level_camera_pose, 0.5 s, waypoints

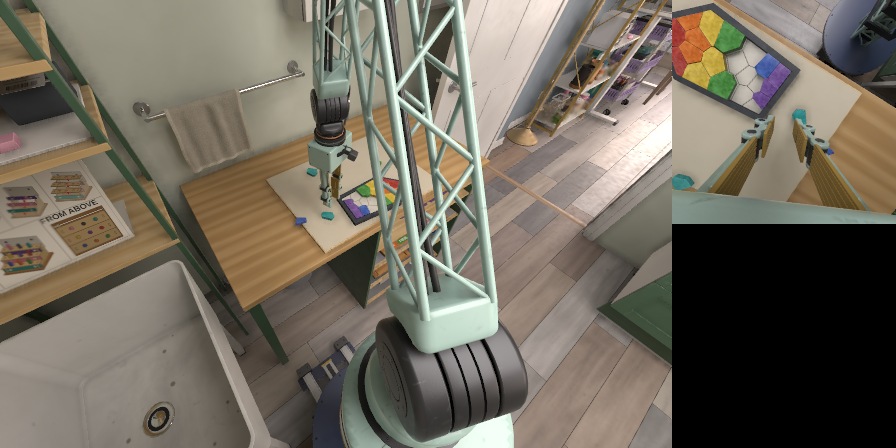R -16 701 697, 0 100 1, -54 1 -84, 38. Base. Camera 784, 0 77 63, 100 0 0
R496675424500600501446501416038 B500500500

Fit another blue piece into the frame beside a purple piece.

R473677413500600500522500402038
